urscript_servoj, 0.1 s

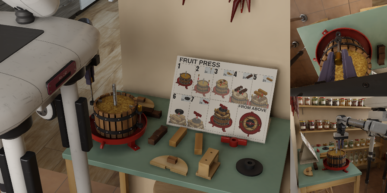R joints -75 98 74 131 73 96 32, 580 46 245, 0 -1 -100, 100 -1 0, 15. Torso joints 635. Base. Camera -825 -750 1113, 80 32 -51, 36 -93 -3
servoj([-1.3081, 1.7104, 1.2853, 2.2910, 1.2704, 1.6810, 0.5556])
rq_move(221)
set_torso([0.635])
set_base([0.000, 0.000, 0.0000])

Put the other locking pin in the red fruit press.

servoj([-1.3123, 1.6959, 1.3145, 2.3060, 1.2999, 1.6653, 0.5525])
rq_move(255)
